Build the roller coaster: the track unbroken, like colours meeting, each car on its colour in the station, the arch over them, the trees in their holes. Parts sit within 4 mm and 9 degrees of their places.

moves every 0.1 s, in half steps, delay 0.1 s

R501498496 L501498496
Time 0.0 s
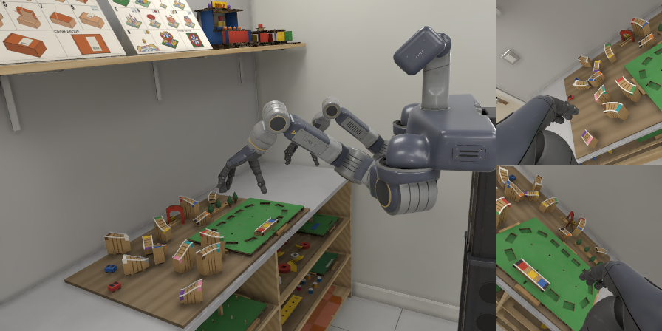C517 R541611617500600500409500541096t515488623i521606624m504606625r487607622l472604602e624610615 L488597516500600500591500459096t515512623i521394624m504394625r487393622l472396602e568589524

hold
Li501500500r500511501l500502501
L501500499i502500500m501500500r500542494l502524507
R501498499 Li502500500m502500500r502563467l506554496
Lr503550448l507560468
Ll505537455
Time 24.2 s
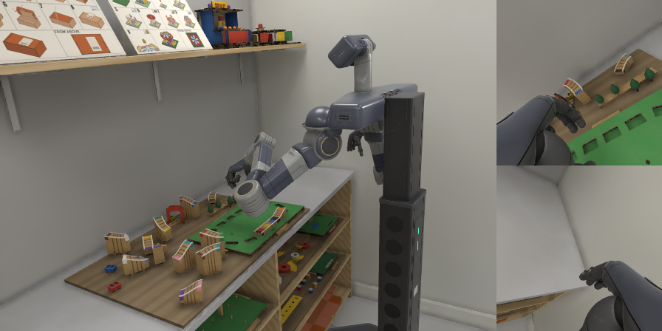C517 R625640746501600500471500596096t515488623i521606624m504606625r487607622l472604602e640649675 L479638632493599507588510454047t515484624i524422626m507422626r490460566l479461559e492616543

L496518469495490493500e503484479
L497514473497492495500e503488481
L499510480497494497500e502492486
L501506487497496497500e500494494
L500502492e500496497
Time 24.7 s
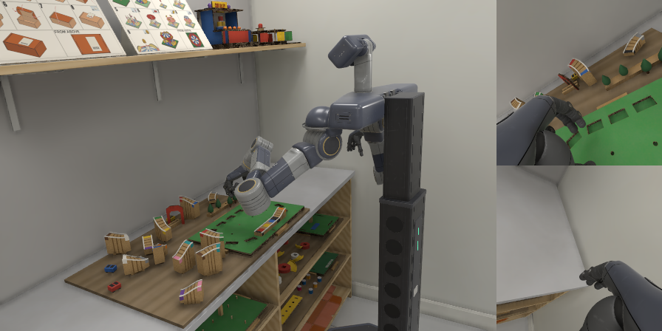C517 R625640746501600500471500596096t515488623i521606624m504606625r487607622l472604602e640649675 L477643624498600503593503462047t515484624i524422626m507422626r490460566l479461559e493612537

L501500496e500498497
hold
hold
L490500491500498500500t500502500i500498500m500499500
L476502481497496500500t500503500i500497500m500497500
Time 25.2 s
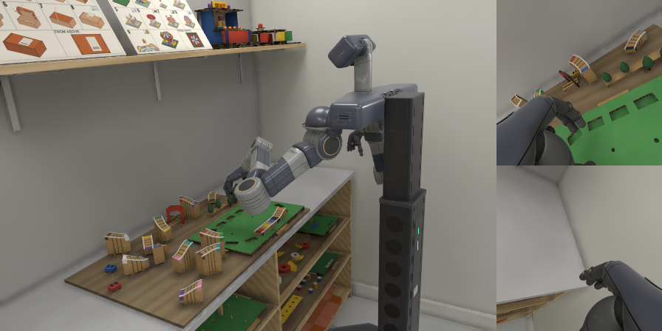C517 R625640746501600500471500596096t515488623i521606624m504606625r487607622l472604602e640649675 L477643623499600502593502463047t515484624i524422626m507422626r490460566l479461559e493611536

L463502469494494500500
L450504460493494502500
L434506451490490505500e508482473
L422506443488488505500e504474477
L417506439485486505500e501476484
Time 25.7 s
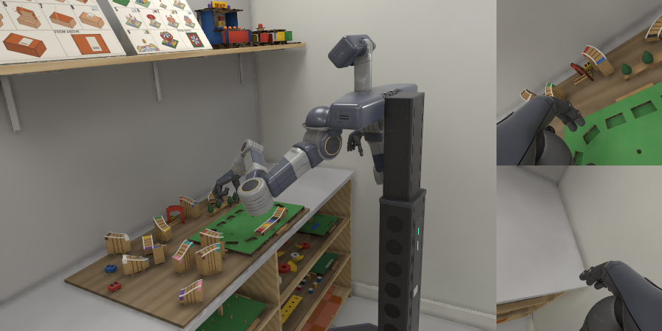C517 R625640746500600500471500596096t515488623i521606624m504606625r487607622l472604602e640649675 L465644615498600496595501469052t514487624i524420625m507419626r490460566l479461559e495609530

L416506438482484505500e497480492
L417506439480484504500e492480500
L416506441482484502500e489478503
L416506441483484504500e488480508
L417506439482484505500e485480514
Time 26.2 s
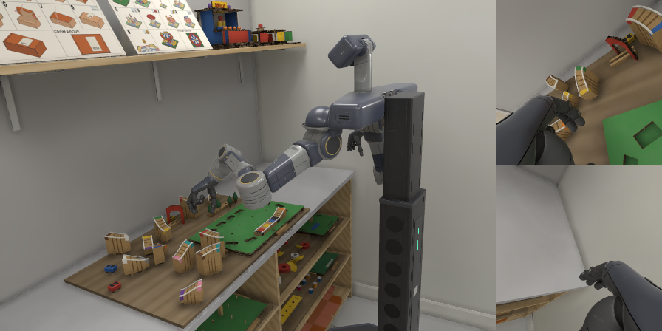C517 R625640746501600500471500596096t515488623i521606624m504606625r487607622l472604602e640649675 L441646598497598479598500483052t514487624i524420625m507419626r490460566l479461559e494603528

L417508439482484502500e481484521
L416508441483484501500e481482521
L418510442485486502500e480484525
L420512442485488502500
L432516450489490501500
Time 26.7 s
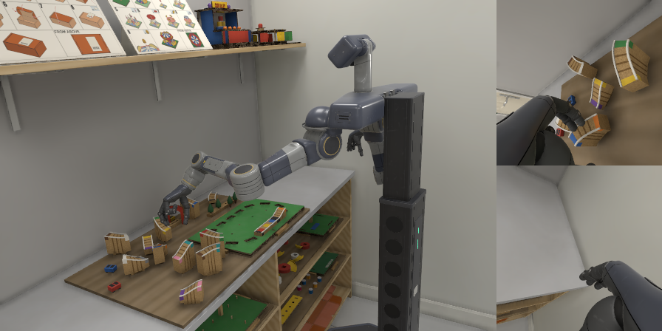C517 R625640746501600500471500596096t515488623i521606624m504606625r487607622l472604602e640649675 L417649581500593463600499498052t514487624i524420625m507419626r490460566l479461559e489598533

L447518460492492500500
L465522474
L479520484
L493512493499500501500
hold
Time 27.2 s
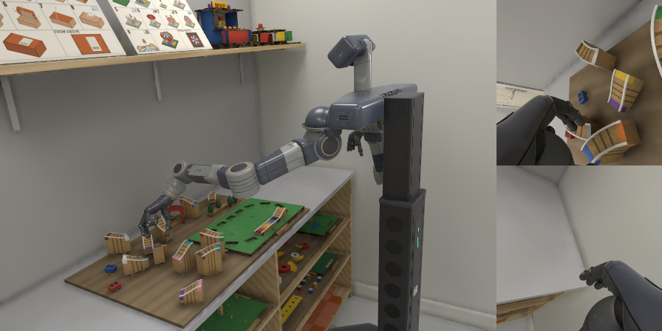C517 R625640746501600500471500596096t515488623i521606624m504606625r487607622l472604602e640649675 L404654571502590457600499504052t514487624i524420625m507419626r490460566l479461559e486599539

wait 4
L503498500
hold
hold
hold
L500514500
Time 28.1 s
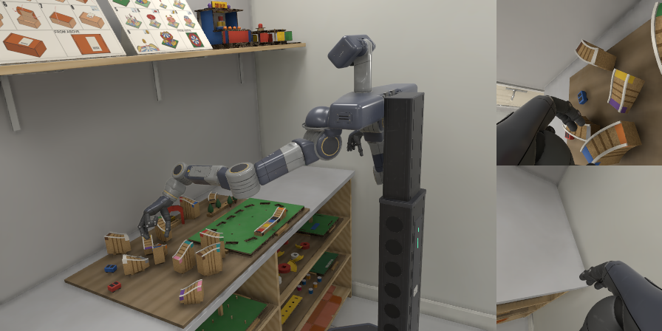C517 R625640746501600500471500596096t515488623i521606624m504606625r487607622l472604602e640649675 L404655571502590457600500504052t514487624i524420625m507419626r490460566l479461559e486599539

L500530500
L501544501e500512508
L501548501t501495500i500504500m500505500
L500538500t501487500i500512500m500512500
L501524499i500512500m500512500
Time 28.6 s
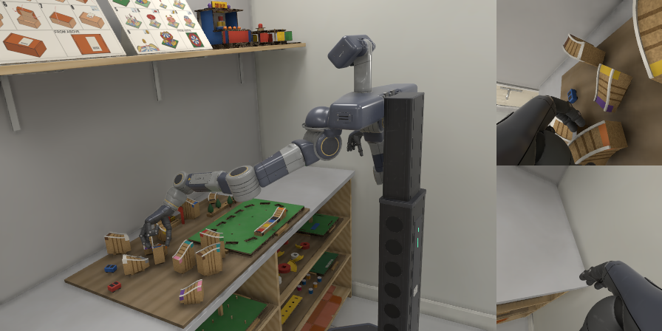C517 R625640746501600500471500596096t515488623i521606624m504606625r487607622l472604602e641649675 L403665571502590456600499504047t515484624i524422626m507422626r490460566l479461559e486602541

L503510500t500496500i500505500m500504500
L504504498t500496499i500501499m500501499
Lt501490498i499503499m500503498r500500497l501499498
Lt502487497i499506499m500506498
Lr500500497l501500497
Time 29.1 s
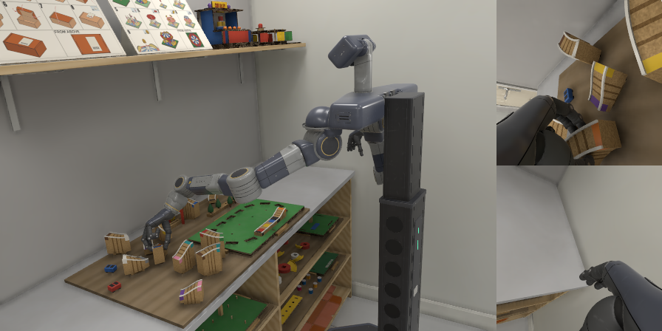C517 R625640746501600500471500596096t515488623i521606624m504606625r487607622l472604602e641649675 L403667571502590457600500504032t515476624i523429625m507429625r490460564l479461558e487604542

Lt502487497i500507498m499507498r500500497l500500497
hold
L501500499r500500497l500500498
L501494499i499507499r500500497l500499498
L501484499
L501470499t501487497r500499498l500499498
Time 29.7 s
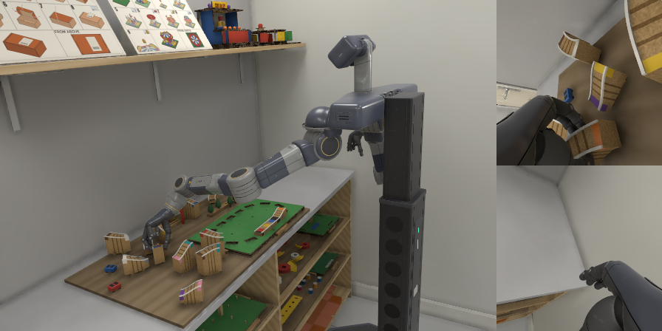C517 R625640746501600500471500596096t515488623i521606624m504606625r487607622l472604602e641649675 L403667571502590457600500504031t515476624i524430625m506430625r490460559l479460554e487604542

L503462500
L503472500
Lr499499499l500499499
hold
hold
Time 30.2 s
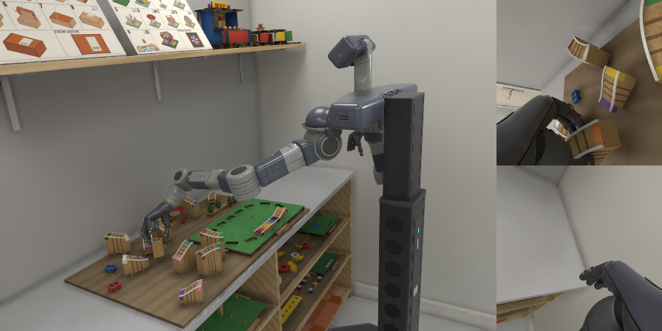C517 R625640746501600500471500596096t515488623i521606624m504606625r487607622l472604602e641649676 L404660571502590457600500504031t515476624i523430625m506430625r490459557l478459552e487602541

Lt500487497r500499499
L504498501500502500500
L512496514500508500500
L521494530500514500500
L531492544500520500500e504496490
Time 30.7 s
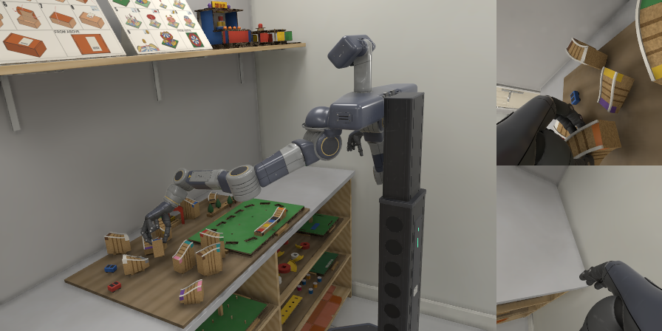C517 R625640746501600500471500596096t515488623i521606624m504606625r487607622l472604602e641649676 L404660572501590457600500501031t515476624i523430625m506430625r490458556l478458551e487602540

L540492552500526500500e505498488
L543490557501532501500e506500487
L546490560500536500500e508500485
L548490557500536500500e508496483
L547490553500536500500
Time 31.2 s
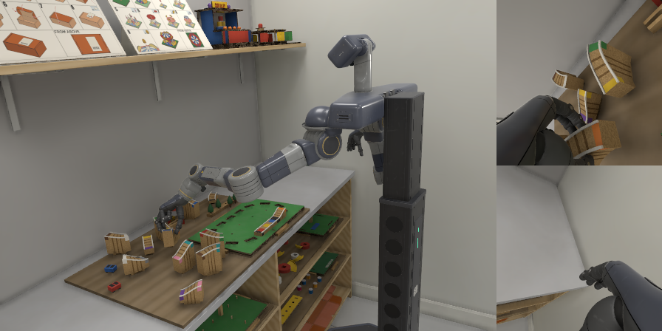C517 R625640746501600500471500596096t515488623i521606624m504606625r487607622l472604602e640649675 L414658587489590458597500475031t515476624i523430625m506430625r490458556l478458551e489602536

L545490549501538499500
L544490547501538499500
L542492543500536500500e506494487
L542492540500538500500e505488486
L542492537501538499500
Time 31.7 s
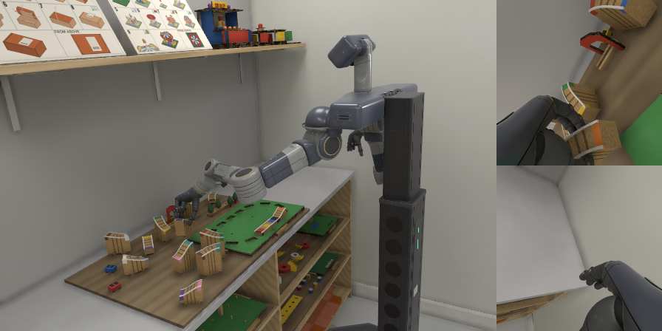C517 R625640746501600500471500596096t515488623i521606624m504606625r487607622l472604602e640649675 L426656601475590464582500443031t515476624i523430625m506430625r490458556l478458551e491601532

L542492537501536499500
L543492536500536500500
L541492532500538500500
L541492532501538499500e502480489
L541492532501538499500e501478490
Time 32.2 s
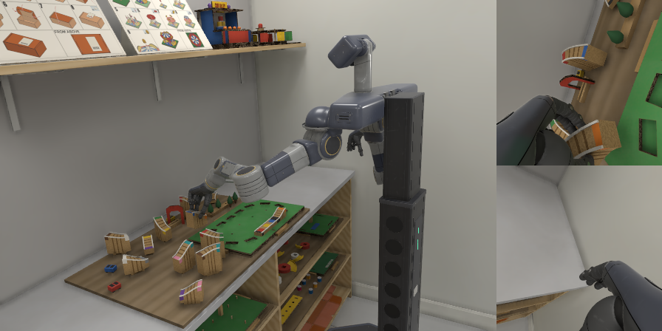C517 R625640746501600500471500596096t515488623i521606624m504606625r487607622l472604602e641649675 L436654612464590475556500417031t515476624i523430625m506430625r490458556l478458551e493598528

L541492529500536500500e500480494
L540492528500536500500e500480494
L540492528501538499500e498476496
L541494526501538499500e497472497
L541492523500538500500
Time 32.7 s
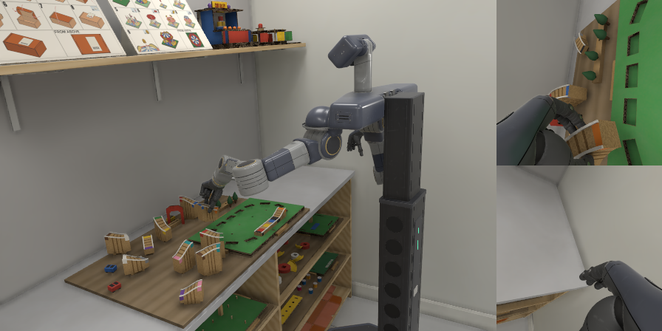C517 R625640746501600500471500596096t515488623i521606624m504606625r487607622l472604602e640649675 L447652621458590490523500403031t515476624i523430625m506430625r490458556l478458551e493592526

L542492525500538500500
L542494525500538500500
L541492523500536500500
L542492522501536499500
L542492522501538499500t501487497m500506499r500499499
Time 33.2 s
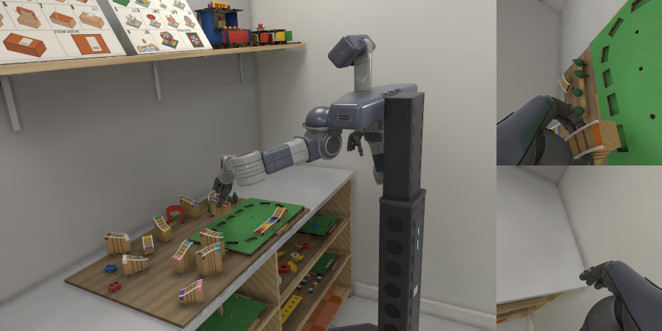C517 R625640746501600500471500596096t515488623i521606624m504606625r487607622l472604602e640649675 L458650628457590505488499401031t515476624i523430625m506430625r490458556l478458551e491586527

L542492522500538500500
L544492520500538500500
L545494519500538500500e494516513
L545494519500538500500
L545492519500538500500
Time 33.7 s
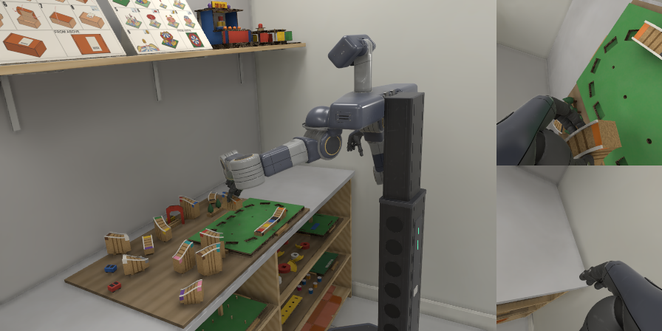C517 R625640746501600500471500596096t515488623i521606624m504606625r487607622l472604602e640649675 L470649635462590520453500411031t515476624i523430625m506430625r490457556l478458551e490589528

L545492519500538500500
L548494519500538500500
L549494517500538500500e487510526
L549492517500538500500
L549490517500536500500
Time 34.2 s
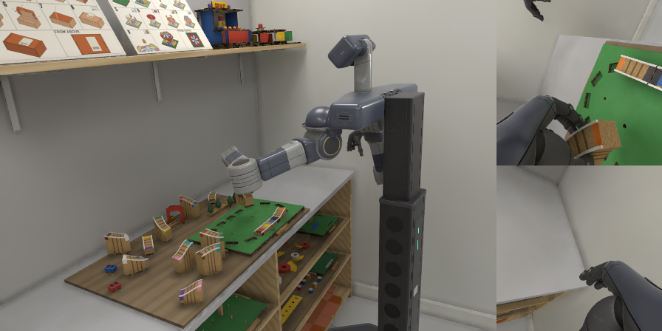C517 R625640746501600500471500596096t515488623i521606624m504606625r487607622l472604602e640649675 L484647641471590532425500434031t515476624i523430625m506430625r490457556l478458551e488594534

L553492516499536499500
L555492514499538499500
L556492515500538500500e484500539
L558492517500536500500e484498542
L562494515500536500500e485500546
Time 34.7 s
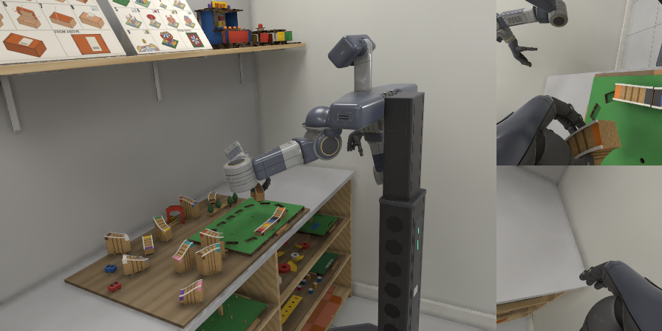C517 R625640746501600500471500596096t515488623i521606624m504606625r487607622l472604602e640649675 L498645646485590540406499465031t515476624i523430625m506430625r490457556l478458551e484595543

L566500513500538500500e487504547
L570508512500538500500e489508552
L570518512500536500500e492514554
L563536508500536500500e496522550
L548550503500532500500e501528544
